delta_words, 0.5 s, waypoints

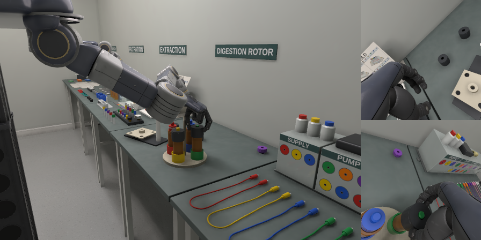R 66 319 948, 0 100 -1, 97 0 -25, 47, tips 14 16 125, 24 77 125, 6 78 125, -10 42 56, -22 41 51. L -266 214 1314, 0 100 0, -93 0 -36, 23, tips 15 -28 124, 24 -66 125, 6 -66 125, -10 -40 66, -22 -39 60. Base. Camera 1245, 0 29 96, 100 1 0

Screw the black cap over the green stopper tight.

R right 1 up 1 near 1 ccw 34 open 10t500495500i500505500m500505500r501497505l501498505 L up 1 near 1 tipaway 0 close 1t500500500i500501500m500500500r500500500l500500500 B500500500
